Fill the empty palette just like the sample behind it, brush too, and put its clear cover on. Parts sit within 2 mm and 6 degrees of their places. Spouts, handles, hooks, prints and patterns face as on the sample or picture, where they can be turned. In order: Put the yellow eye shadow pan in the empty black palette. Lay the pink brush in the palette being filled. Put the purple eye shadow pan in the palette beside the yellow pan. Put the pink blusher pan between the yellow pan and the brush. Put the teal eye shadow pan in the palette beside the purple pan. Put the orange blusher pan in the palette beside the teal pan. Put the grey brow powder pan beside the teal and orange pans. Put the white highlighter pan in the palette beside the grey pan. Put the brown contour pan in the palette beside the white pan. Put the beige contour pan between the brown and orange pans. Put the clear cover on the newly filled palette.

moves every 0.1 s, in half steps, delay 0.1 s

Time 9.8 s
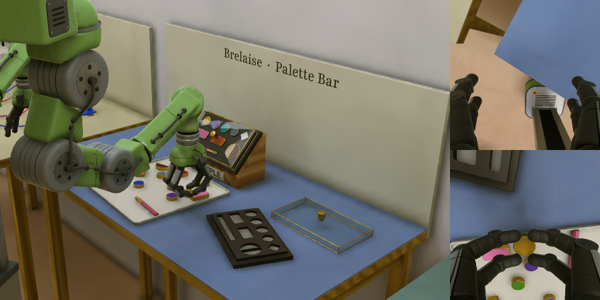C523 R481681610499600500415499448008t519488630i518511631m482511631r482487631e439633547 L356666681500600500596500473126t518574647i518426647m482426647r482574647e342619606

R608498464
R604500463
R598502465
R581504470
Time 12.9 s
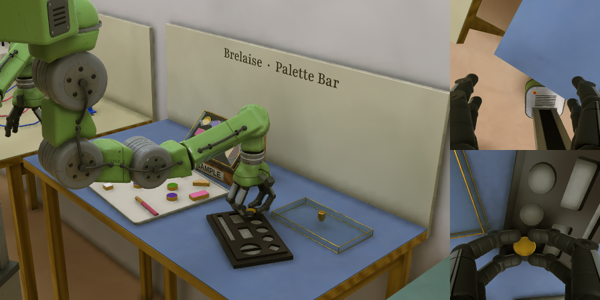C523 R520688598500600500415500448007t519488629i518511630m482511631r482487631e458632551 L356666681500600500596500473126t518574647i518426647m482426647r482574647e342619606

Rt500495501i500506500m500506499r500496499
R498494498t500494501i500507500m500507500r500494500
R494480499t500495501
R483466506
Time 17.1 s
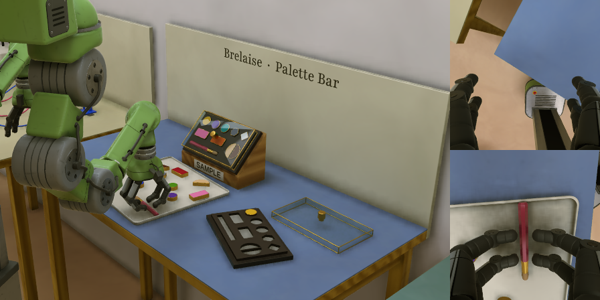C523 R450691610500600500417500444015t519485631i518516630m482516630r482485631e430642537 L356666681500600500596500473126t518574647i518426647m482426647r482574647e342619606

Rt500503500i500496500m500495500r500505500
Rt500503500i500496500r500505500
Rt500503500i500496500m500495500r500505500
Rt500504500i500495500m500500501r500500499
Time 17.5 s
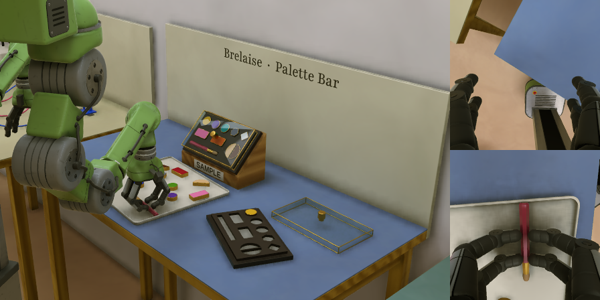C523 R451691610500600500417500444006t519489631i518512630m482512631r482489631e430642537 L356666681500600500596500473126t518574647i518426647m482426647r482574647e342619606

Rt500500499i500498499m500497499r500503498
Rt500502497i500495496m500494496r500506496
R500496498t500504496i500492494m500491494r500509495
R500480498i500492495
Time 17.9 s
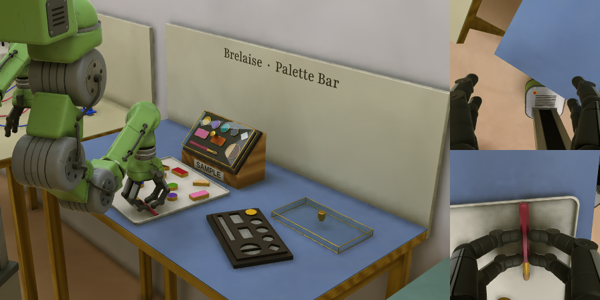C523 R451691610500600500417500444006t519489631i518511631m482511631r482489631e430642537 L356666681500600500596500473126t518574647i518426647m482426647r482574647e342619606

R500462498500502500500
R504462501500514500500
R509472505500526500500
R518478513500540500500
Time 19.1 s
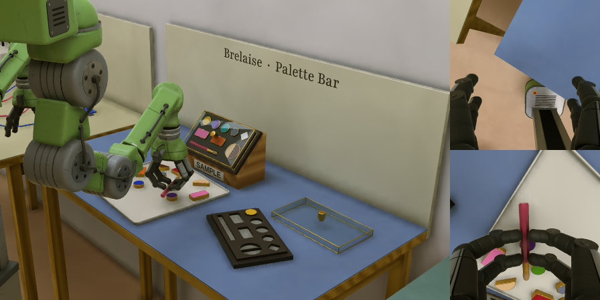C523 R467681619500600500406500534006t519489630i518511630m482511631r482489631e437640551 L356666681500600500596500473126t518574647i518426647m482426647r482574647e342619606

R549498484500568500500
R544498476502566500500
R542498469502566498500
R539498465500566498500
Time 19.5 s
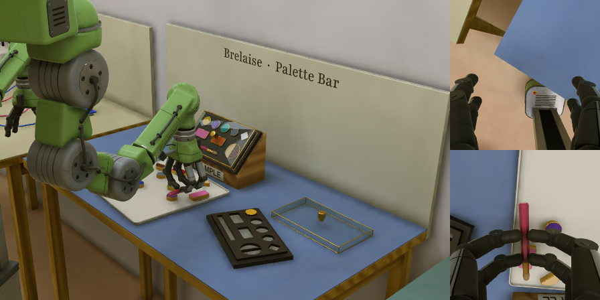C523 R477681616500600500433500575006t519489630i518511630m482511631r482489631e440642552 L356666681500600500596500473126t518574647i518426647m482426647r482574647e342619606

R535500462500566500500
R532500460500566500500
R532498458500566500500
R530498458498566500500
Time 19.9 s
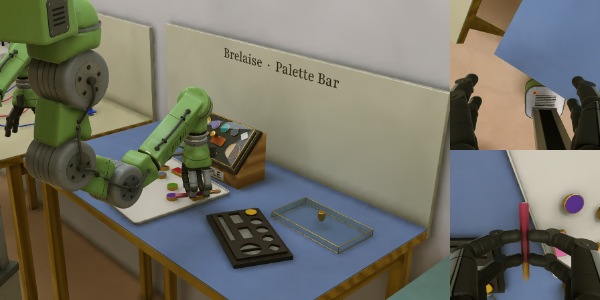C523 R485681609500600500476500597006t519489630i518511630m482511631r482489631e442644550 L356666681500600500596500473126t518574647i518426647m482426647r482574647e342619606

R528498457498568500500
R528500455500568500500
R528500455500566500500
R528500455500566500500
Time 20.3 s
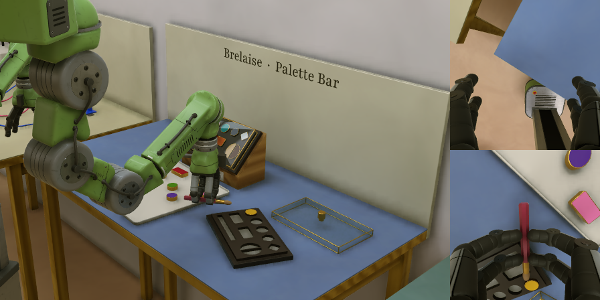C523 R491681600500600500526500597006t519489630i518511630m482511631r482489631e443646546 L356666681500600500596500473126t518574647i518426647m482426647r482574647e342619606

R528498455498566498500
R526500455498566500500
R526500457500566500500
R526504457500564500500
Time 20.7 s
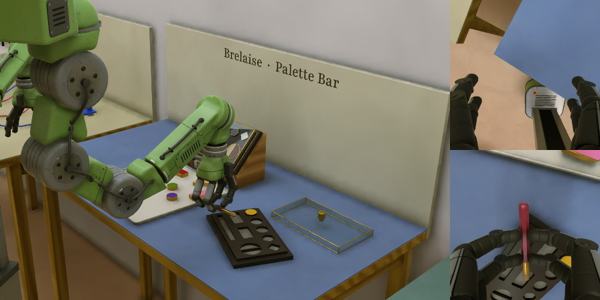C523 R497681591500600500568500574006t519489630i518511630m482511631r482489631e443646543 L356666681500600500596500473126t518574647i518426647m482426647r482574647e342619606

R526506459500562498500
R523506465500554498500
R516508472500542500500
R511510481498530500500t500504498m500490494r500509496
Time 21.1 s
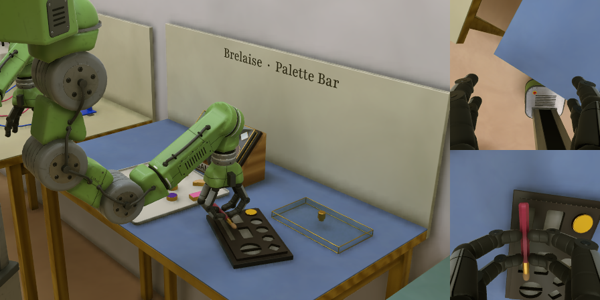C523 R502682583500600500592500539006t519489630i518511630m482511631r482489631e444648541 L356666681500600500596500473126t518574647i518426647m482426647r482574647e342619606

R506510489498518500500
R501506494500508500500
hold
hold
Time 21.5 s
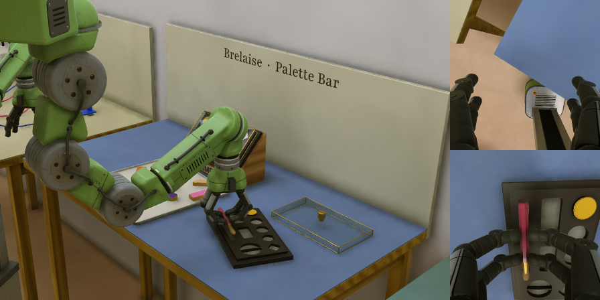C523 R503684581500600500596500528006t519489631i518511630m482511631r482489632e444650540 L356666681500600500596500473126t518574647i518426647m482426647r482574647e342619606

hold
hold
hold
R498500500
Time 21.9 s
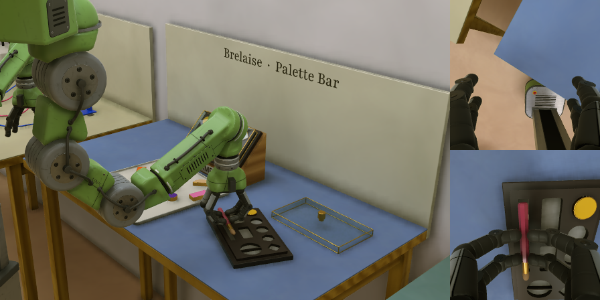C523 R503684581500600500596500528006t519489631i518511630m482511631r482489632e444650540 L356666681500600500596500473126t518574647i518426647m482426647r482574647e342619606

hold
hold
hold
R498502500
R500506500m500492495r500510494
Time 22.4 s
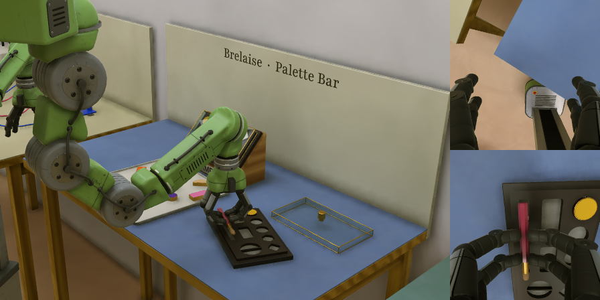C523 R503685581500600500596500528006t519489631i518511630m482511631r482489632e444650540 L356666681500600500596500473126t518574647i518426647m482426647r482574647e342619606

R500510500500502500500e500502500
R498512500e498502500
R498512498e498502498
R498510498e498504498
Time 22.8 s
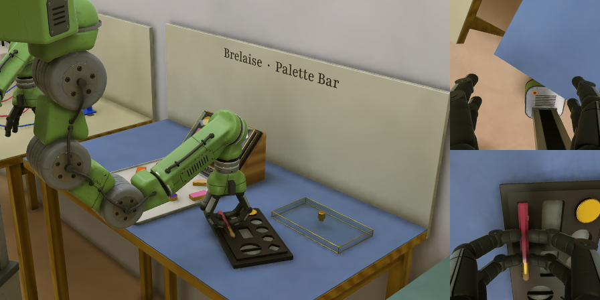C523 R503687581500600500596500528006t519489631i518511630m482511631r482489632e444650540 L356666681500600500596500473126t518574647i518426647m482426647r482574647e342619606

R498506498e500502500
Re500502500
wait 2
R498496498t500503498i500497498m500496497r500506497
Rt500499500i500499500m500499500r500501500
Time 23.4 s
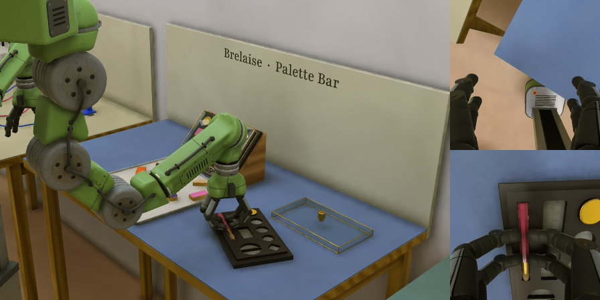C523 R503688581500600500596500528006t519489631i518511630m482511631r482489632e443651540 L356666681500600500596500473126t518574647i518426647m482426647r482574647e342619606

Ri500501500m500501500r500499500
R498496500t500498500i500502500m500502500r500498500
R498482502500496500500t500497500i500503500m500503500r500497500
R495468507500492500500t500494500i500507500m500507500r500493499
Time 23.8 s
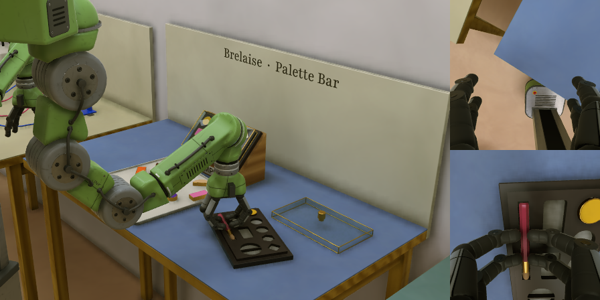C523 R503688581500600500596500528008t519488631i518511630m482511631r482488632e443651540 L356666681500600500596500473126t518574647i518426647m482426647r482574647e342619606

R483466524500482500500
R470472542500470500500t500497499r500496499
R462482557500464500500
R459490563500462500500i500501501
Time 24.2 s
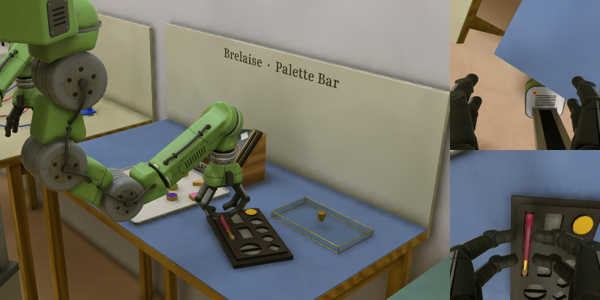C523 R500682587500600500592500540019t519482631i518517630m482517631r482482631e444646542 L356666681500600500596500473126t518574647i518426647m482426647r482574647e342619606

R457496565502460500500
R455498565502460500500
R452498560502460500500
R450498558500460500500
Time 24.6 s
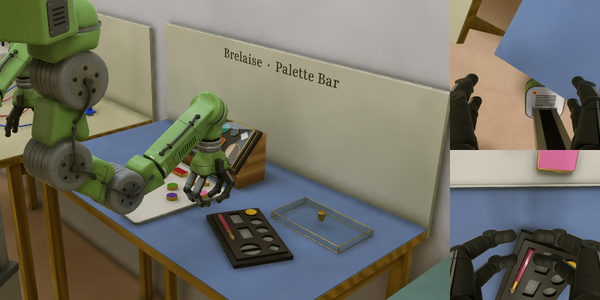C523 R491681600500600500577500564020t519482630i518518631m482518631r482482631e443645546 L356666681500600500596500473126t518574647i518426647m482426647r482574647e342619606

R446498555500460500500
R442498553502462500500
R441500551502462502500
R441500549502460502500
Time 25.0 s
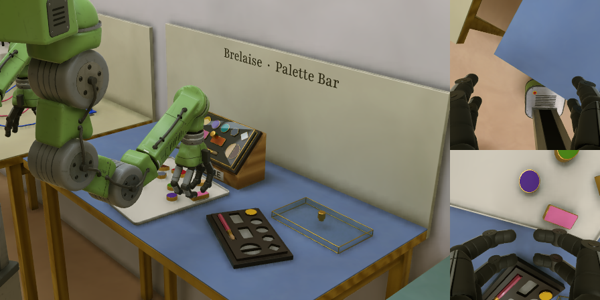C523 R480681613501600499555500584020t519482630i518518631m482518631r482482631e441645551 L356666681500600500596500473126t518574647i518426647m482426647r482574647e342619606

R444506545502462500500
R450512540502466500500
R464518525500476500500
R480518513500484500500
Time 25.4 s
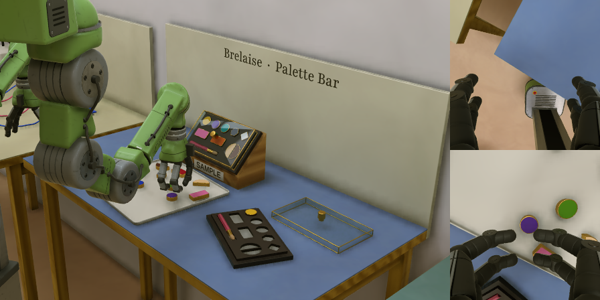C523 R469683623500600500530500595020t519482630i518518631m482518631r482482631e439645556 L356666681500600500596500473126t518574647i518426647m482426647r482574647e342619606

R492512503
hold
hold
hold
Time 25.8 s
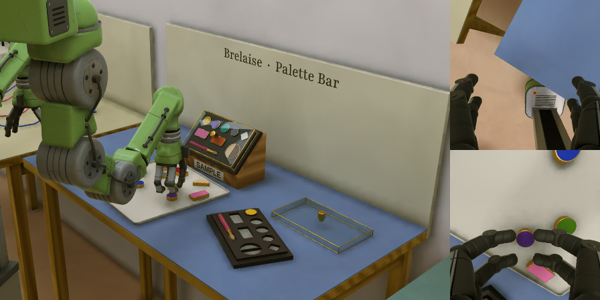C523 R466685625500600499523500597020t519482630i518518631m482518631r482482631e438646556 L356666681500600500596500473126t518574647i518426647m482426647r482574647e342619606

hold
R500512498
R500524498
R500524498
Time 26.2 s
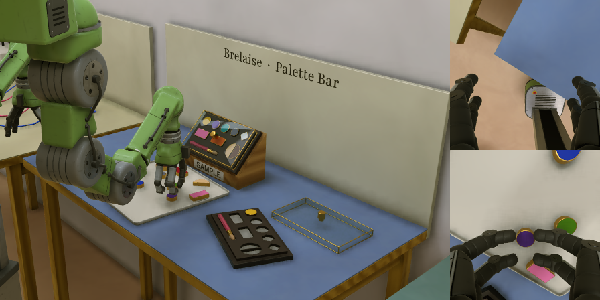C523 R466686625500600500523500597020t519482630i518518631m482518631r482482631e438647556 L356666681500600500596500473126t518574647i518426647m482426647r482574647e342619606

R500516500
R500508498
R498504498
hold
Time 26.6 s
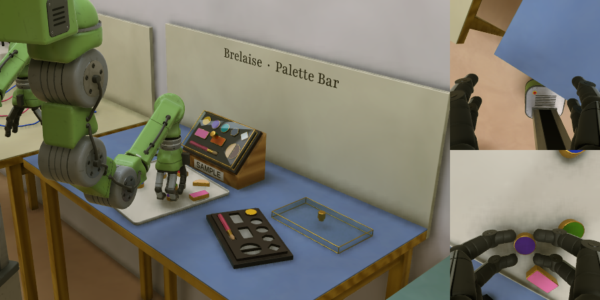C523 R466690625500600500524500597020t519482630i518518631m482518631r482482631e438649556 L356666681500600500596500473126t518574647i518426647m482426647r482574647e342619606

hold
Rt500503500i500497500m500497500r500503500
R500500498t500505500i500495500m500495500r500505500
Ri500495500m500495500r500505500
Rt500504500i500495500m500495500r500505500
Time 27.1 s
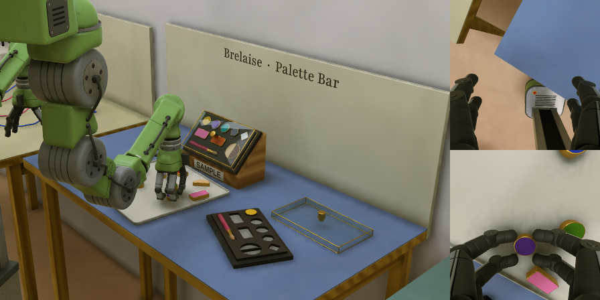C523 R466691625500600500524500597016t519484630i518516631m482516631r482484631e438649556 L356666681500600500596500473126t518574647i518426647m482426647r482574647e342619606

Ri500495500m500495500r500505500
Rt500503500i500495500m500495500r500505500
Rt500503500i500495500m500499500r500503500
Rt500504500i500494499m500500499r500501499
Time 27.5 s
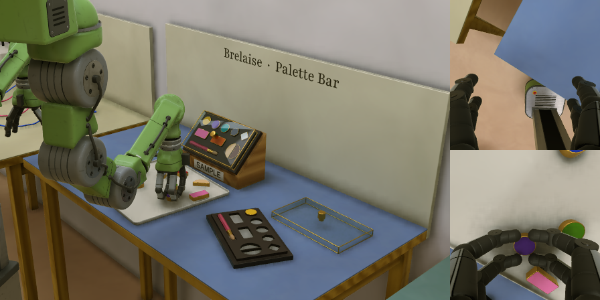C523 R466691625500600500524500597008t519488631i518512631m482512631r482488632e438649556 L356666681500600500596500473126t518574647i518426647m482426647r482574647e342619606

Rt500505500i500499499
R498498498
R501478496500498500500t500505500
R507458493500496500500t500505499
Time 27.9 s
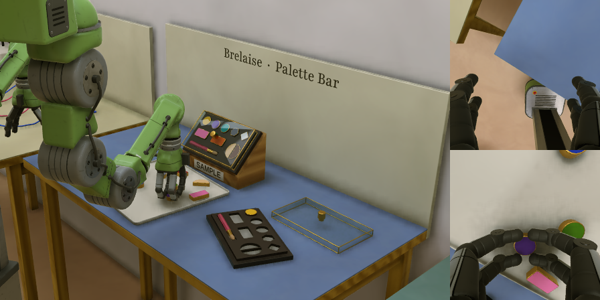C523 R466690625500600500524500597005t519491631i518512632m482513631r482488631e438649556 L356666681500600500596500473126t518574647i518426647m482426647r482574647e342619606

R533452478500490500500t500501498i500494497m500495498r500505498
R562460458500482500500t499502497i500492496m500493497r500506497
R584474443500478500500i500493497
R593488436500476500500
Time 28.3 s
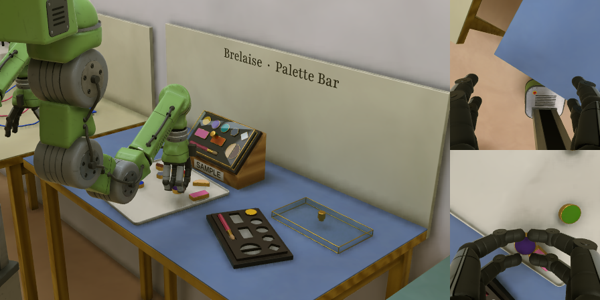C523 R473682620500600500516500599002t519493631i518511631m482513631r482487632e440644555 L356666681500600500596500473126t518574647i518426647m482426647r482574647e342619606

R596496434500476500500
R597498436500474500500
R597500436498474500500
R595500436498474498500
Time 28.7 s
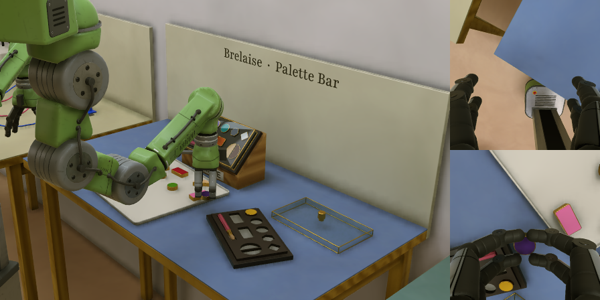C523 R493681607499600501498499600002t519493631i518510631m482512631r482487632e446642551 L356666681500600500596500473126t518574647i518426647m482426647r482574647e342619606

R591500436498476498500
R587500441500478498500
R575504450500480498500
R560510458500484498500
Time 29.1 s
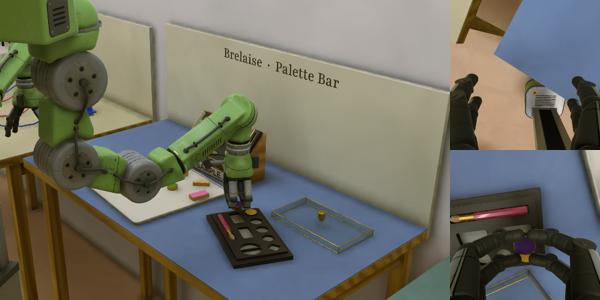C523 R513681594499600500481500598002t519492631i518510631m482512631r482487632e454640549 L356666681500600500596500473126t518574647i518426647m482426647r482574647e342619606

R540514471500488498500
R522514483
R509508493
hold
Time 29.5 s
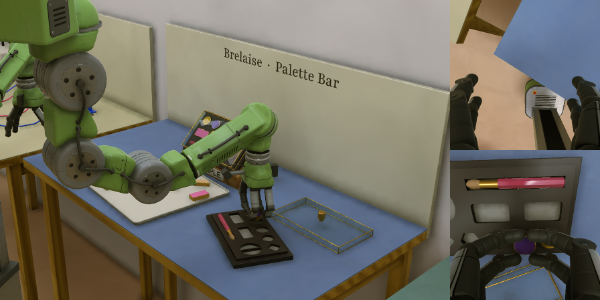C523 R522684588500600500472500596002t519492631i518510631m482512631r482487632e459640548 L356666681500600500596500473126t518574647i518426647m482426647r482574647e342619606

hold
hold
R498502498500498500500
R498506498
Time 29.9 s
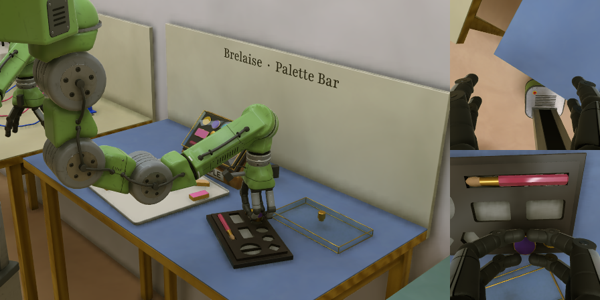C523 R523685588500600500472500596002t519492631i518510631m482512631r482487632e459640548 L356666681500600500596500473126t518574647i518426647m482426647r482574647e342619606

R498508498
R498508498
R498510498
R498510498
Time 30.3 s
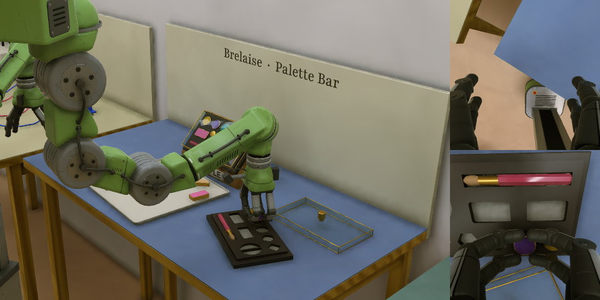C523 R523686588500600500471500596002t519493631i518510631m482512631r482487632e458641548 L356666681500600500596500473126t518574647i518426647m482426647r482574647e342619606

R498510498
R500504500
hold
hold
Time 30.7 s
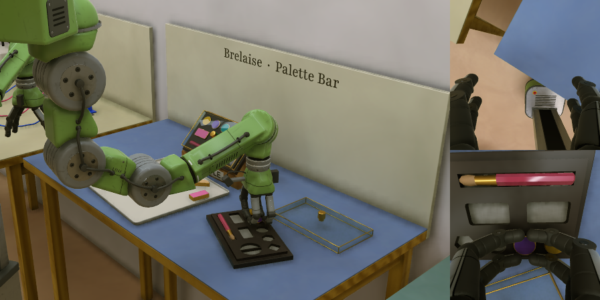C523 R523688588500600500471500596001t519493631i518510631m482512631r482487632e458641548 L356666681500600500596500473126t518574647i518426647m482426647r482574647e342619606

R498498498
Rt500498499i500499498m500498498r500503498
Rt500490500i500507499m500506499r500495499
R498494500t500484500i500513500m500511499r500490499
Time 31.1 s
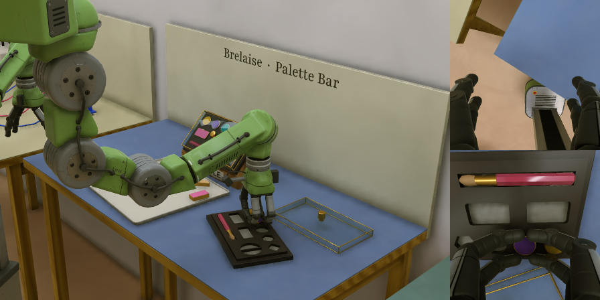C523 R523688588500600500471500596002t519492631i518510631m482512631r482487632e458641548 L356666681500600500596500473126t518574647i518426647m482426647r482574647e342619606

R496480501t500485501i500514501m500512500r500489500
R487466508500498500500m500508500r500492500
R465466532500492500500t500497500i500504500
R444474555500488500500m500501500
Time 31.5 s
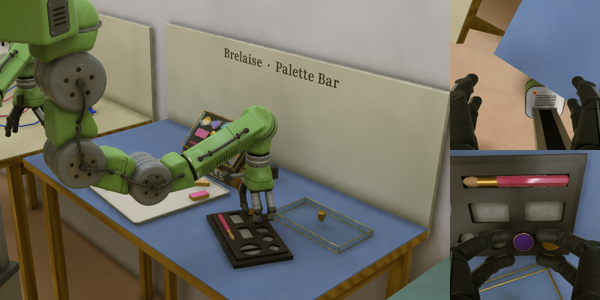C523 R522685588500600500471500596031t519476631i518523631m482523631r482477631e458640548 L356666681500600500596500473126t518574647i518426647m482426647r482574647e342619606

R430484571500486500500
R421492578500484500500
R421496580500482500500
R421498580500484500500
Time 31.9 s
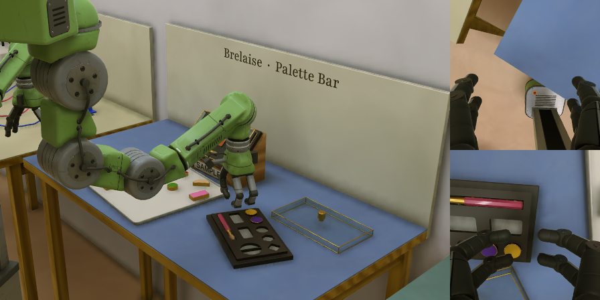C523 R508681602500600500461500592032t519475631i518524631m482524631r482476631e453639552 L356666681500600500596500473126t518574647i518426647m482426647r482574647e342619606

R423500576500484502500
R428502571502484502500
R439506560502486500500
R449510548502490500500
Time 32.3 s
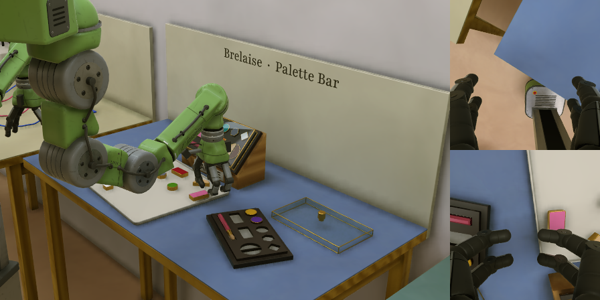C523 R493681619500600499450501587032t519476631i518524631m482524631r482476631e449639559 L356666681500600500596500473126t518574647i518426647m482426647r482574647e342619606

R465514532502494500500
R481516518502496500500
R493510505
R498504500
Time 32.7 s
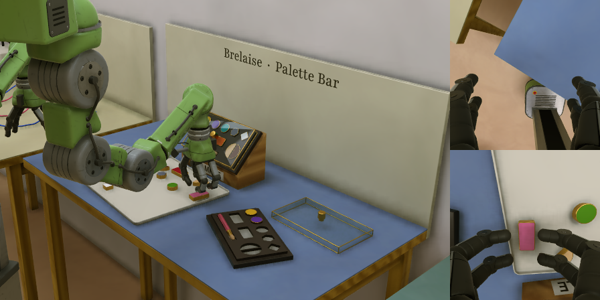C523 R485684627501600500446501584032t519476631i518524631m482524631r482476631e447641562 L356666681500600500596500473126t518574647i518426647m482426647r482574647e342619606

hold
R498498498
R498500498
R498512498
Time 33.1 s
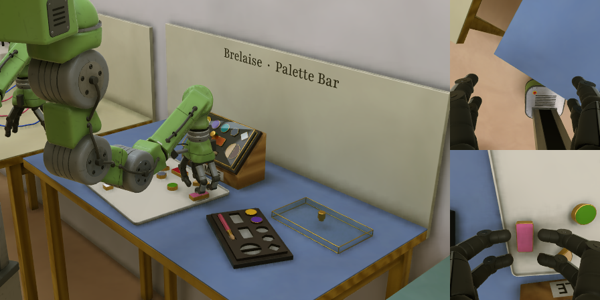C523 R485685627500600500445500584032t519476631i518524631m482524631r482476631e447641562 L356666681500600500596500473126t518574647i518426647m482426647r482574647e342619606

R500522498
R500524498
R500516498
R498508498
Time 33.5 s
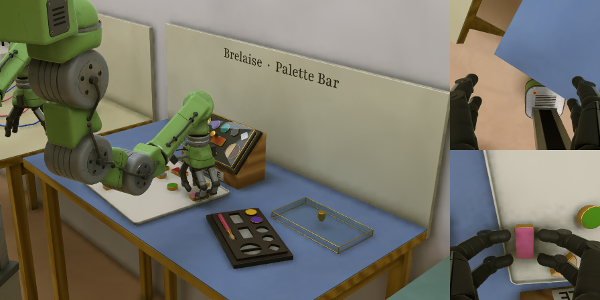C523 R485690627500600500445500584032t519476631i518524631m482524631r482476631e446643562 L356666681500600500596500473126t518574647i518426647m482426647r482574647e342619606

R498502498
hold
hold
Rt500504500i500497500m500497500r500503500
R500500498t500506500i500495500m500495500r500505500
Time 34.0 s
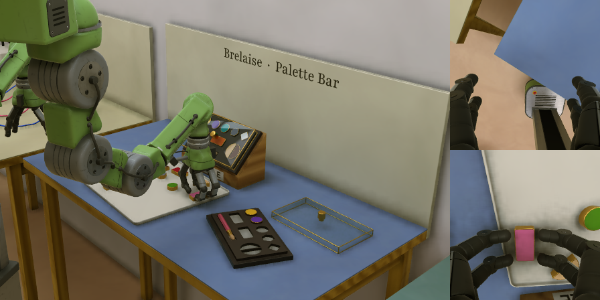C523 R485690627500600500446500584032t519476631i518524631m482524631r482476631e446643562 L356666681500600500596500473126t518574647i518426647m482426647r482574647e342619606

Ri500495500r500505500
Ri500495500m500495500r500505500
Rt500502500i500495500m500495500r500505500
Rt500497500i500500499m500495500r500505500
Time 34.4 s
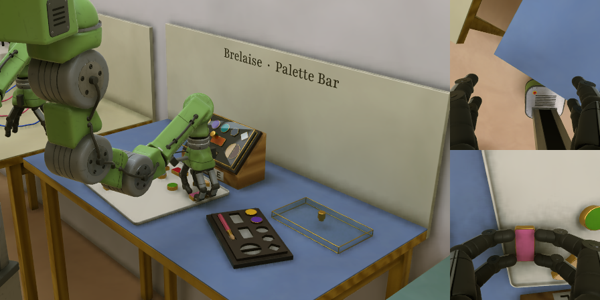C523 R485690627500600500446500584023t519481631i518519631m482519631r482481631e446643562 L356666681500600500596500473126t518574647i518426647m482426647r482574647e342619606

R498500498t500500498i500495497m500496498r500504498
Rt500501498i500495497m500495497r500505497
Rt500503498i500494497m500494496r500506496
R498498498i500494497r500507496
R501480496t500504498i500493497m500493496r500508496
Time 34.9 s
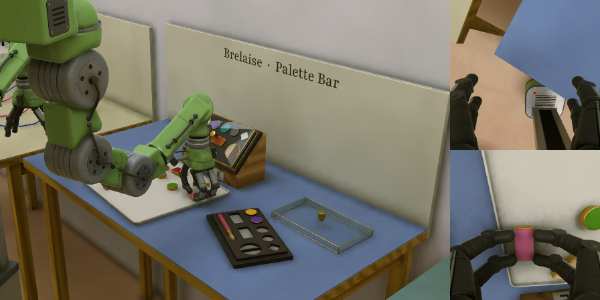C523 R485690627500600500445500584021t519480630i518518630m482518631r482481631e446643562 L356666681500600500596500473126t518574647i518426647m482426647r482574647e342619606

R501462496500498500500i500492497m500492496r500509496
R506458489500486500500t500505498i500491496m500491496r500510495
R513468478500474500500i500490496r500511495
R525476463500460500500t500506497i500489495m500490495r500512494
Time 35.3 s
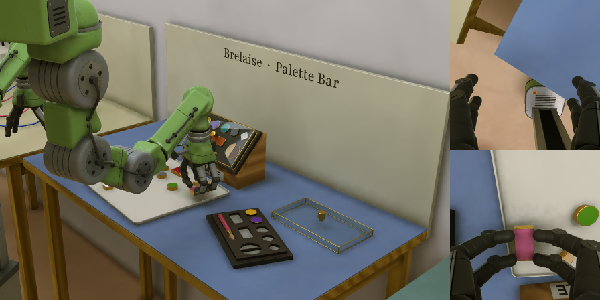C523 R485685626501600500442500582021t519480630i518518630m482518630r482481631e447641562 L356666681500600500596500473126t518574647i518426647m482426647r482574647e342619606

R535484448500448502500m500489494r500513494
R541490437498438502500t499507497i500488494m500488494
R545494431498434500500
R548496430500432498500
